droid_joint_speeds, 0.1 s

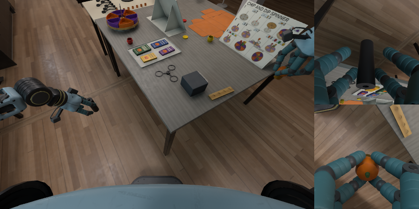R joints 104 75 -87 93 95 -106 29, 453 -421 351, 0 0 -100, 99 -15 0, 6, tips 20 -9 130, 19 14 130, -19 9 130, -19 -7 129. L joints 60 87 -80 121 75 -50 -83, 443 313 152, 36 -21 -91, 50 86 0, 44, tips 18 30 131, 19 -30 131, -19 -19 133, -19 18 133. Torso joints 741. Base. Head 0 57. Camera 123 1 657, 54 0 -84, 0 -100 0

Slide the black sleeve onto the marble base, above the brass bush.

[0.01, 0.01, 0.00, 0.03, 0.00, -0.01, 0.02, 1.00, 0.000, 0.000, 0.000, 0.000, 0.000, 0.000, 0.000, 0.000, 0.000, 0.000, 0.000, 0.000, 0.00, 0.02, 0.00, 0.01, 0.01, 0.02, -0.01, 0.61, 0.000, 0.000, 0.000, 0.000, 0.000, 0.000, 0.000, 0.000, 0.000, 0.000, 0.000, 0.000, 0.000, -0.007, 0.117, -0.09, 0.00, 0.00]
